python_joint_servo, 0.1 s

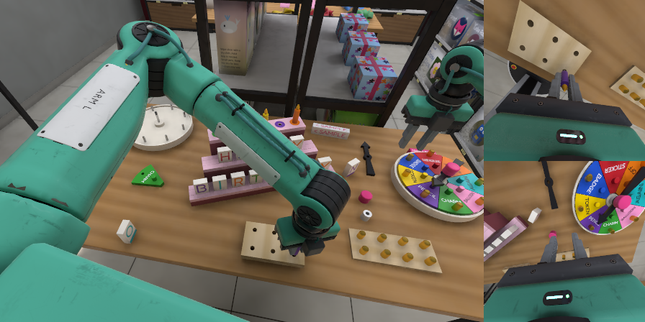R joints 91 40 -87 85 -90 94 -141, 670 -251 980, 0 -1 -100, 10 -100 0, 30. L joints 97 10 -111 121 85 -71 141, 371 -30 865, 2 1 -100, 50 -87 0, 15. Torso joints 600. Base. Camera 132 23 1390, 64 21 -74, 31 -95 0
right.servo_j([1.586, 0.702, -1.513, 1.478, -1.570, 1.643, -2.464])
right.gripper.move(0.030)
left.servo_j([1.701, 0.172, -1.932, 2.114, 1.486, -1.235, 2.460])
left.gripper.move(0.015)
torso.move(0.600)
base.move(0.000, 0.000, 0.000)

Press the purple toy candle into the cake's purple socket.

right.servo_j([1.585, 0.701, -1.514, 1.478, -1.571, 1.642, -2.464])
left.servo_j([1.756, 0.224, -1.879, 2.101, 1.576, -1.269, 2.374])
left.gripper.move(0.000)
